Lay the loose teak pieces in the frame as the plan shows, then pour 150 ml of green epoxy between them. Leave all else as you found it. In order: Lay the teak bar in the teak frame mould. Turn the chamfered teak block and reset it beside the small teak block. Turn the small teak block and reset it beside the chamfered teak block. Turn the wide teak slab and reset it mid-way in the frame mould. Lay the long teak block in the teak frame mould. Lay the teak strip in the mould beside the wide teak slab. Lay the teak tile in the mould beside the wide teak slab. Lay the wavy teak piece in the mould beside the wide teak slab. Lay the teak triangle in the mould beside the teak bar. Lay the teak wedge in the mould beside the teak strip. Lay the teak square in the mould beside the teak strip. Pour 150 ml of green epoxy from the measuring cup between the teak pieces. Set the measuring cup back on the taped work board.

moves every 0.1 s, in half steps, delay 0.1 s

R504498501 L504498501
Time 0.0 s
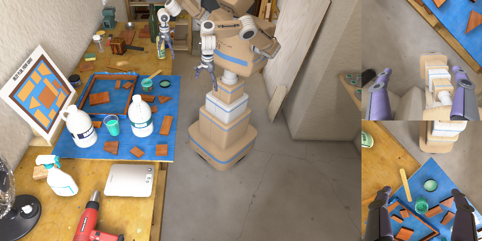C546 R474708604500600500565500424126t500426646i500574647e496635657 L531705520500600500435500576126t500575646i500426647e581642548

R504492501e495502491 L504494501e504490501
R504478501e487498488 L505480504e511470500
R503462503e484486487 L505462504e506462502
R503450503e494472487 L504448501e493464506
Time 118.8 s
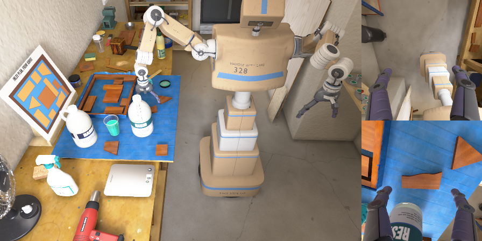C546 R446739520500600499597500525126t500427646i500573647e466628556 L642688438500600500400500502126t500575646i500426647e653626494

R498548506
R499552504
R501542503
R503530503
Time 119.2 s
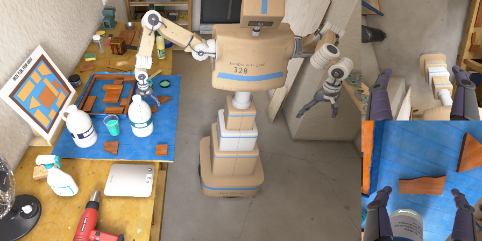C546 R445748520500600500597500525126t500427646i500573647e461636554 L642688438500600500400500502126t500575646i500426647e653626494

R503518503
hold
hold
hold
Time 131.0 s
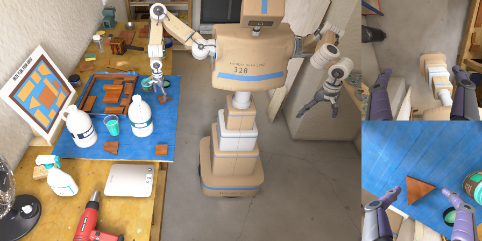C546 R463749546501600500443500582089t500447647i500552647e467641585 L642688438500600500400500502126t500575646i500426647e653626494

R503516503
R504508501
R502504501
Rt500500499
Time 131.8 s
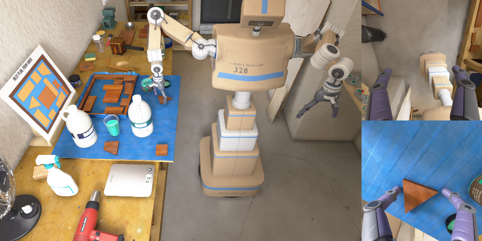C546 R463752546500600501443499582089t500447646i500552646e466643584 L642688438500600500400500502126t500575646i500426647e653626494

hold
Ri500499500
hold
hold
hold
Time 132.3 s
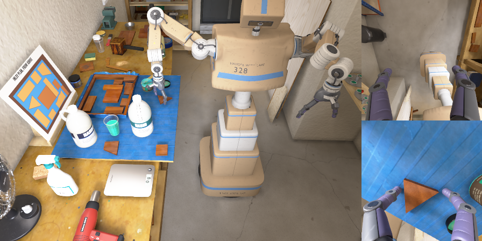C546 R464752546500600500443500582089t500447646i500553646e466642584 L642688438500600500400500502126t500575646i500426647e653626494

Rt500505500i500494500
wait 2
Ri500494500
Rt500501500
Rt500502500
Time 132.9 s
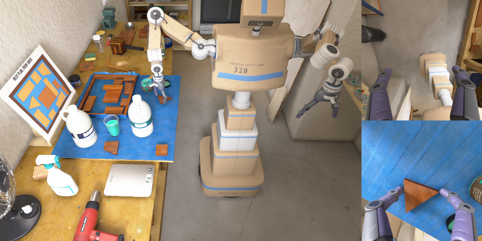C546 R464752546500600500443500582076t500453646i500545646e466642584 L642688438500600500400500502126t500575646i500426647e653626494

Rt500503500
Rt500503500
Ri500494500
Rt500503500i500491500
Rt500504500i500490500
hold
Rt500505500i500492500
Rt500504500i500493500
Ri500494500
R502496501t500503500i500495500
R502488501
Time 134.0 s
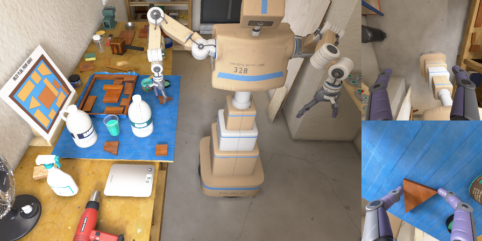C546 R464752546500600500443500582072t500454646i500543647e466642584 L642688438500600500400500502126t500575646i500426647e653626494

R501476503
R503462503
R503452503
R501456503500512500500t500504500i500494500
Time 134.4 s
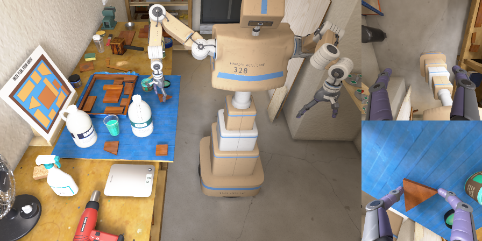C546 R464745546500600500443500582072t500454646i500543647e470638586 L642688438500600500400500502126t500575646i500426647e653626494

R499466502500526500500
R499464502500538500500
R498458499500546500500
R493458497500548500500
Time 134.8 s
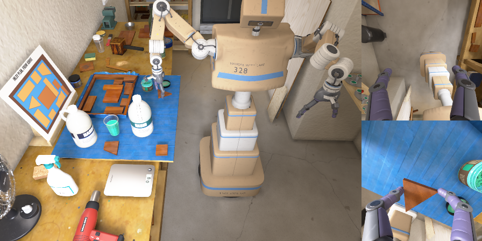C546 R463739546500600500461500592072t500454646i500543647e473634587 L642688438500600500400500502126t500575646i500426647e653626494

R483464495500550500500
R471476491500550500500e496500494
R464486488500550500500
R461494484500548500500
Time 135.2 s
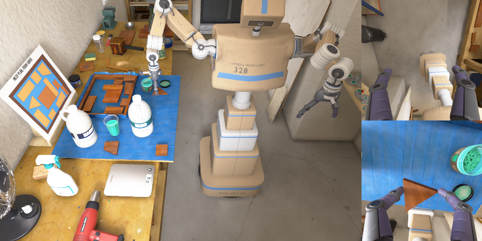C546 R458733543500600500502500600072t500454646i500543647e475632586 L642688438500600500400500502126t500575646i500426647e653626494

R461496484500550500500
R463496485499548502500
R464496488499548502500
R464496488499548502500
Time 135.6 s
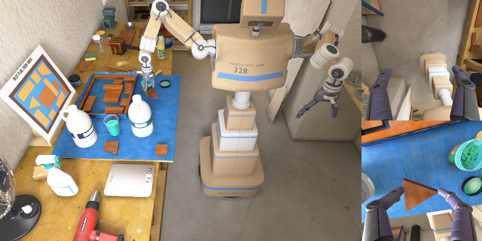C546 R449732540500600500537500593072t500454646i500543647e471633582 L642688438500600500400500502126t500575646i500426647e653626494

R460496486500550500500
R463498485500548500500
R463502485499550502500
R465506486499550502500
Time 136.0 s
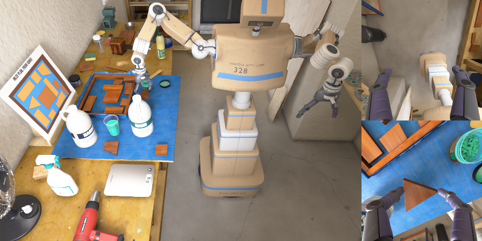C546 R440733536500600500569500573072t500454646i500543647e467636578 L642688438500600500400500502126t500575646i500426647e653626494

R464508488500550500500
R466514488500548500500
R468518489499548502500
R475518492499540502500
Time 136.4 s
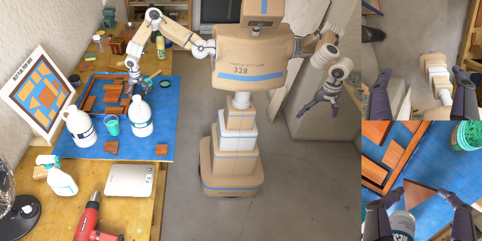C546 R432736533501600500590500543072t500454646i500543647e462641573 L642688438500600500400500502126t500575646i500426647e653626494

R485514494499530502500
R493508497499518502500
R498502499500508500500
R499498502500504500500
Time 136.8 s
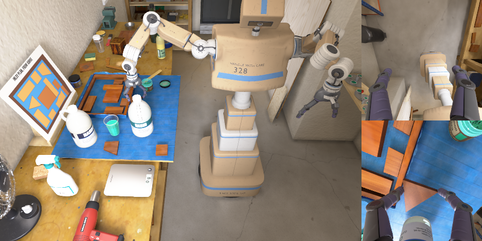C546 R430739532500600500596500529072t500454646i500543647e460643571 L642688438500600500400500502126t500575646i500426647e653626494

hold
hold
hold
B500497500
B500490500
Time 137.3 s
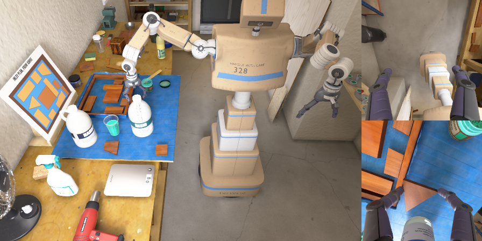C546 R429739532500600500596500528072t500454646i500543647e460644571 L642688438500600500400500502126t500575646i500426647e653626494

B499479500
B499467500
B499457500
B499450500
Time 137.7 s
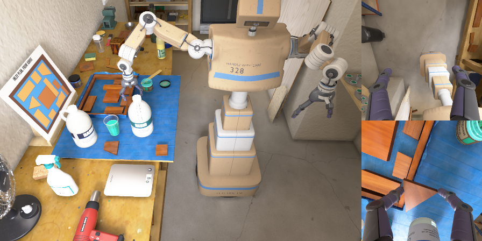C546 R419739533500600500596500528072t500454646i500543647e447644572 L632688438499600500400499502126t500575646i500426647e640626494

B499445500
B499445500
B499446499
B499450499
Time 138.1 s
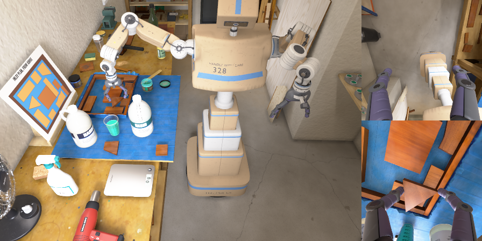C546 R395739534500600500596500528072t500454646i500543647e424644573 L608688439500600500400500502126t500575646i500426647e616626495

B499456500
B499463500
B499474500
B500485500
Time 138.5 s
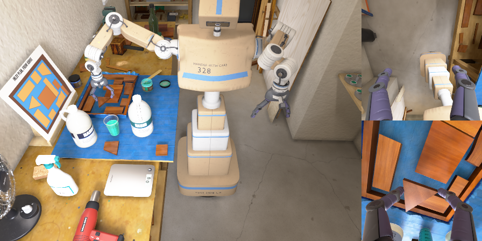C546 R378739535500600500596500528072t500454646i500543647e408643574 L590688440500600500400500502126t500575646i500426647e601626496

hold
hold
hold
hold
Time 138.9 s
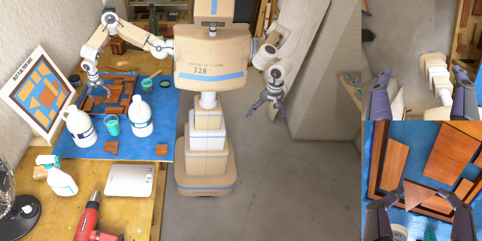C546 R376738534500600500596500528072t500454646i500543647e407643574 L589688440499600500400499502126t500575646i500426647e600626496

hold
hold
hold
hold
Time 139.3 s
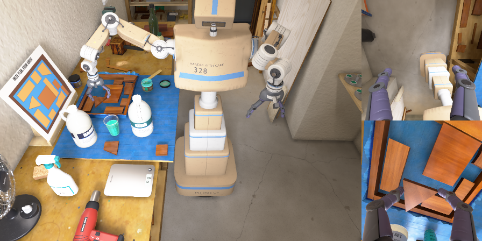C546 R376739535500600500596500528072t500454646i500543647e407644573 L588688440500600500400500502126t500575646i500426647e600626496

R504496501
hold
R502508501
R504528500
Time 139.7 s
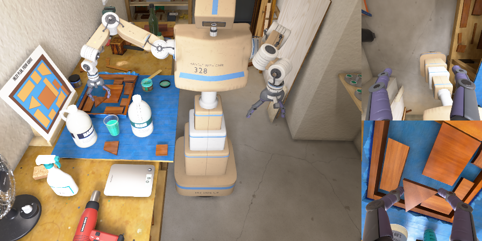C546 R376739534500600500596500528072t500454646i500543647e406644573 L588688440500600500400500502126t500575646i500426647e600626496

R504540500500502500500
R504538501
R503528503
R503518503
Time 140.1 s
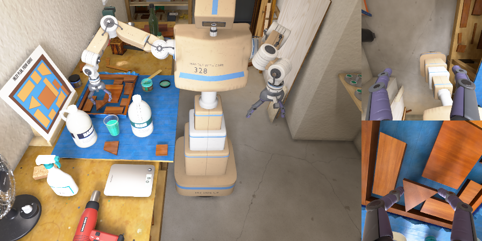C546 R376748534501600500596499527072t500454646i500543647e404648572 L588688440500600500400500502126t500575646i500426647e600626496

R503510503
R502506505
R502504505
R503504503
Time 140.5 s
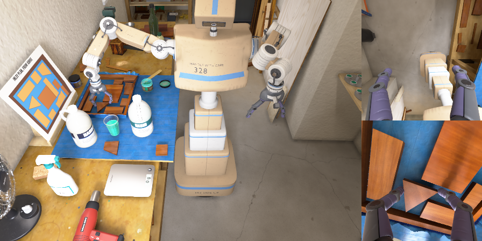C546 R376750535500600500596500527072t500454646i500543647e404649572 L588688440500600500400500502126t500575646i500426647e600626496

R503502503
R501500503
hold
hold
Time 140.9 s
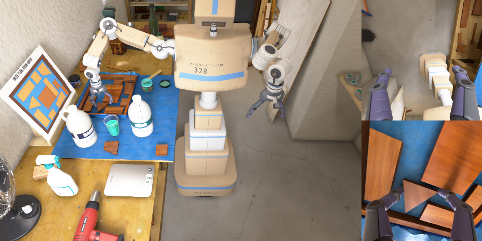C546 R376751535500600500596500527072t500454646i500543647e404649571 L588688440500600500400500502126t500575646i500426647e600626496

Rt500503500i500496499
Rt500501500i500499500
Rt500499500i500501500
Rt500497500i500503500
Rt500496500i500504500
hold
Rt500499500
hold
R504494501
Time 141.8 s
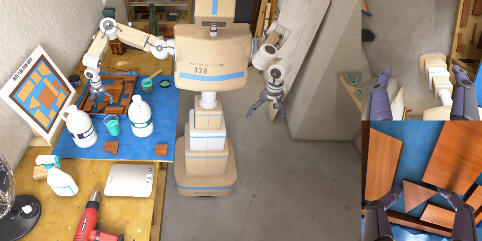C546 R376751535500600500596500527080t500451646i500547647e404649571 L588688440500600500400500502126t500575646i500426647e600626496

R504486501
R501474503i500501500
R501460503
R504450501i500501500
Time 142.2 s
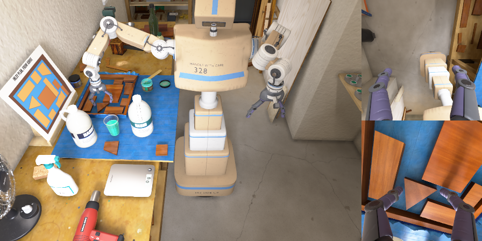C546 R376747535500600500596500527081t500451646i500548647e405647572 L588688440500600500400500502126t500575646i500426647e600626496

R503454503
R501462503
R501476503
R502486501
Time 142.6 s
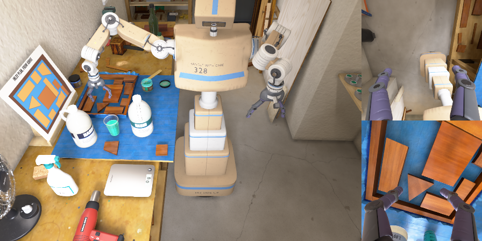C546 R376739535500600500596500527081t500451646i500548647e407643573 L588688440500600500400500502126t500575646i500426647e600626496

hold
hold
hold
R508488497500486500500t500496500i500504500
R515478491500470500500
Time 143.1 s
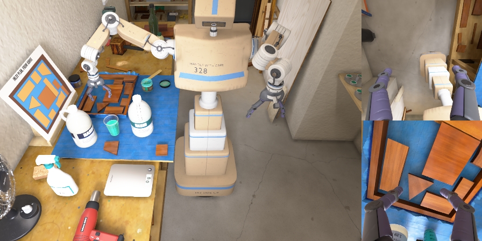C546 R376739535500600500596500528081t500451646i500548647e407643573 L588688440500600500400500502126t500575646i500426647e600626496

R519470486499458502500
R523466481499450502500
R525462480500446500500i500501500
R523462481500446500500
